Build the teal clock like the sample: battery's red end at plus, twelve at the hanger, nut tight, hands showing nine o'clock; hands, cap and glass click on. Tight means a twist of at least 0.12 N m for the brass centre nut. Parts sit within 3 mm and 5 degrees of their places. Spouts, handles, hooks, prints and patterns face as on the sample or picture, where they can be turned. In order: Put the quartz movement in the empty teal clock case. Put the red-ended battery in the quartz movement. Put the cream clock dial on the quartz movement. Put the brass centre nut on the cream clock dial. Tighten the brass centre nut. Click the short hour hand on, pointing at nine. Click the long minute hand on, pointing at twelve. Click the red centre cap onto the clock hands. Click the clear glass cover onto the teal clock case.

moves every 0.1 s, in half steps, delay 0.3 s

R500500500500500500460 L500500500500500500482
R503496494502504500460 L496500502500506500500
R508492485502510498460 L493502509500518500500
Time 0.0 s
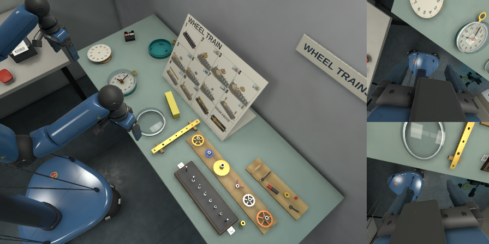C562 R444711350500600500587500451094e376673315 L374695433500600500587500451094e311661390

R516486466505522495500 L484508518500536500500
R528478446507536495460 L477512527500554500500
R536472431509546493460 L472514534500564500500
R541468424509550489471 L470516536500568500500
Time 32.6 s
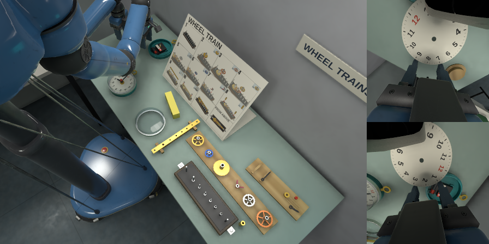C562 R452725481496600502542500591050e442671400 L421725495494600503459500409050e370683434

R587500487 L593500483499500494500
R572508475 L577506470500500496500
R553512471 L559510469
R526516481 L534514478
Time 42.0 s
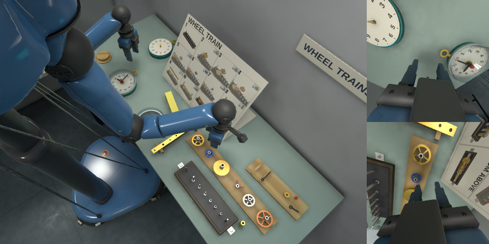C562 R531723344500600500542500591036e454688341 L436724457500600499462500408050e371686416

B482462518
B483463518
B484466516
B486471514
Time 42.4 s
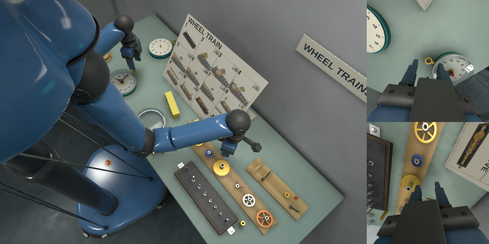C562 R542724336500600500537500593036e464688329 L440724443500600500467500406050e377686400

B489478511
B493485507
B497492504
hold
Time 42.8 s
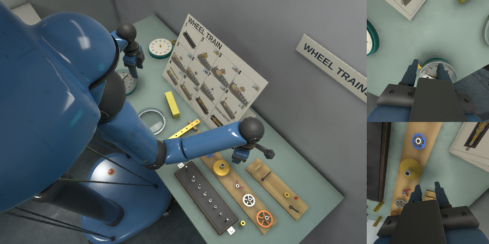C562 R550724329500600500532500595036e473688319 L444724432500600500471500404050e383686385

hold
hold
hold
hold
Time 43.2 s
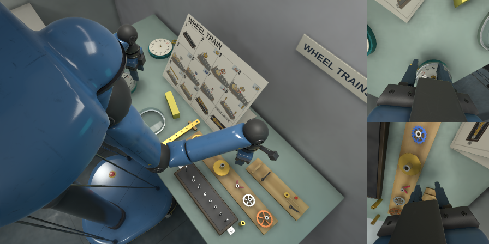C562 R552724329500600500531500595036e476688316 L445724430500600500472500404050e385686381

hold
hold
hold
R500498500
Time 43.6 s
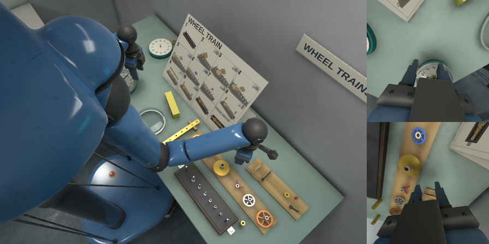C562 R552724329500600500531500595036e476688316 L445724430500600500472500404050e385686381

R507500495
R518500486
R537500471
R553500459
